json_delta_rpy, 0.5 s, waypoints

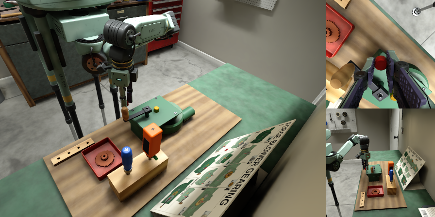R 537 -43 171, 0 -1 -100, -64 76 -1, 19. Camera 994 -318 623, -51 54 -68, 67 74 8

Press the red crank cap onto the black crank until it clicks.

{"arm": {"position": {"x": 29.8, "y": 33.6, "z": 15.6}, "rotation": {"roll": 0.3, "pitch": -0.1, "yaw": 21.5}, "grip": 0.01}}
